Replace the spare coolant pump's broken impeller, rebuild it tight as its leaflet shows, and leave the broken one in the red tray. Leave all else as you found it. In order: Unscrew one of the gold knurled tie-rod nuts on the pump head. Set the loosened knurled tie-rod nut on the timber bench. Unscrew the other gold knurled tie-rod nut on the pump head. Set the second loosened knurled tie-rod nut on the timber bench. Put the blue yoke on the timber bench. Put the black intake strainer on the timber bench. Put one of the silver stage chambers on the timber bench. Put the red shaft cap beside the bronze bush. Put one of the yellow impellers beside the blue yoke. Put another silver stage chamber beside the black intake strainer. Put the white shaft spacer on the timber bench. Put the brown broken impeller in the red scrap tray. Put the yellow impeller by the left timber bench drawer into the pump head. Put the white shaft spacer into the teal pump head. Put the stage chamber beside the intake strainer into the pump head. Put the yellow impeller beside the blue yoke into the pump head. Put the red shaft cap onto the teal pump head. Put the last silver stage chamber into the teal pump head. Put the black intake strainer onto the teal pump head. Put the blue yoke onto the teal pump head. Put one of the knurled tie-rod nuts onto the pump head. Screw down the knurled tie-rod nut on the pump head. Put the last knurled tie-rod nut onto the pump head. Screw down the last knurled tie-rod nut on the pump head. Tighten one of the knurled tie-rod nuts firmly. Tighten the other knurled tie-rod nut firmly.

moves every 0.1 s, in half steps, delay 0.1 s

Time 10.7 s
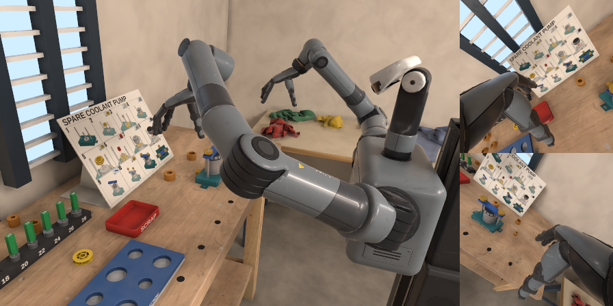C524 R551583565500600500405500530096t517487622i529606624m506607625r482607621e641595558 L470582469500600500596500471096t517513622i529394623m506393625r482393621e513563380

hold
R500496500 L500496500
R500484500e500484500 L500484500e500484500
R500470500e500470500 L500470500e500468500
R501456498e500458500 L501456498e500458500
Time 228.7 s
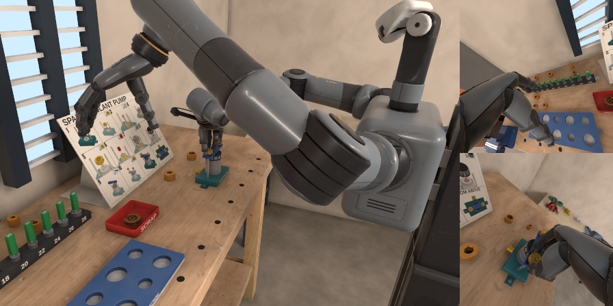C524 R486614512500600501531499595021t517528623i525566624m506565624r486543556e557559532 L452553398501600500598499520096t517513622i529394623m506393625r482393621e528539340

R498498504t500499500i500501500m500501500
Rt500499500e498480495
R497498501499494497500t500499500i500502500m500502500e502476496
R498496499499456497500t501499500i500503500m500503500e519468519
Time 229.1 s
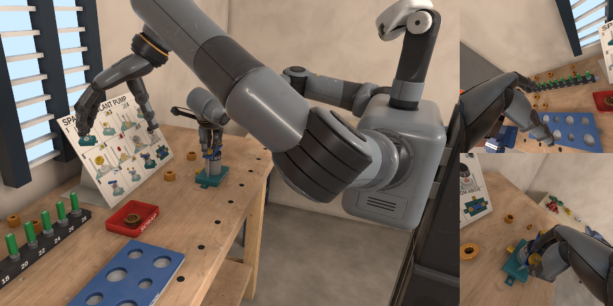C524 R486614512499600501531500595025t516525624i525566624m506567624r486543556e557556532 L452553398501600500598499520096t517513622i529394623m506393625r482393621e528539340

R500498500500416500500t501495500i501506500m500506500r500499502
R504500502500398500500t501490500i501511500m500512500r500499505e557474562
R505500503500394500500t500491500m500509500r500499505
R503498499498394499500t500494500r500499505
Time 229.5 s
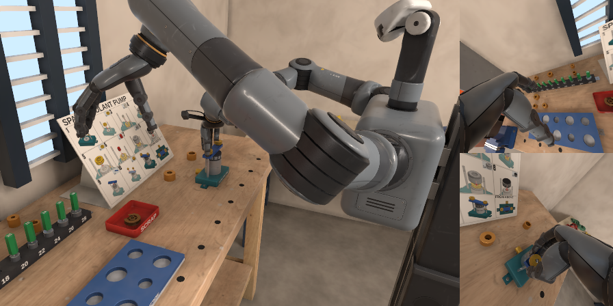C524 R486613512500600501480499598037t517521624i526573624m506574625r487542558e565550540 L452553398501600500598499520096t517513622i529394623m506393625r482393621e528539340

R501500498498394499500r500499505e574494558
R500500500500394500500r500499504
R502500501500394500500r500499503 L500500500
R502500501497396501500e562500533
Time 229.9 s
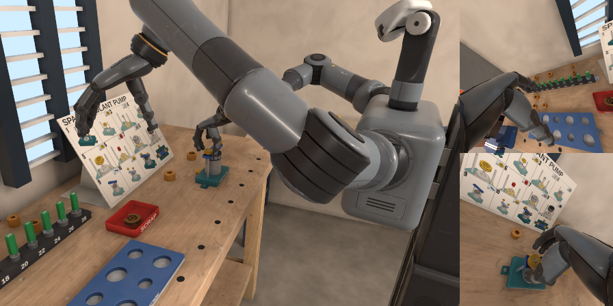C524 R486613512501600501416500554048t517515624i526579624m506579624r487541565e580549552 L452553398501600500598499520096t517513622i529394623m506393625r482393621e528539340

R501498503497400501500
R499498502497408501500
R497500501497418501500
R497500501500424500500
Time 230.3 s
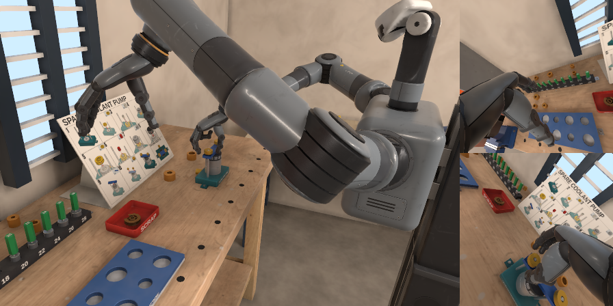C524 R487613512501600501400501491048t517515624i526579624m506579624r487540566e590548557 L452553398501600500598499520096t517513622i529394623m506393625r482393621e528539340

R497500501500424500500e482532499
R498498499498422499500e473564499
R500498500498436499500e472570497
R500500500498466499500
